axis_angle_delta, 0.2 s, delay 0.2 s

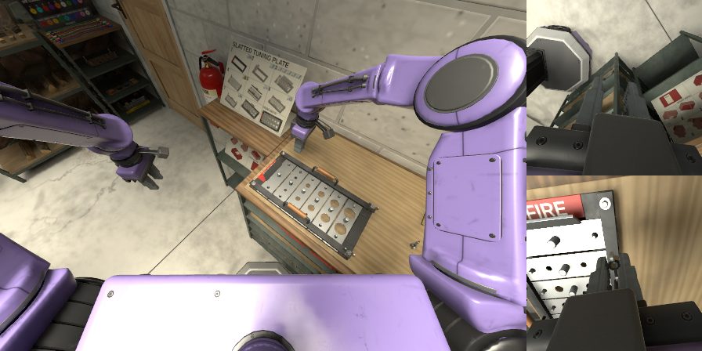R 569 -140 113, 0 0 -100, 81 -58 0, 15. L 409 353 130, 0 0 -100, 100 -4 0, 28. Base. Head 0 58. Camera 119 0 628, 53 0 -85, 0 -100 0

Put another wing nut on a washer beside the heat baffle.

right position: 3.7 5.6 -1.4; rotation: 0.02 -0.03 1.00 14.0; gripper: 0.8
left position: 0.0 0.0 0.0; rotation: -0.89 0.45 0.02 0.1
base: 0.0 0.0 0.0
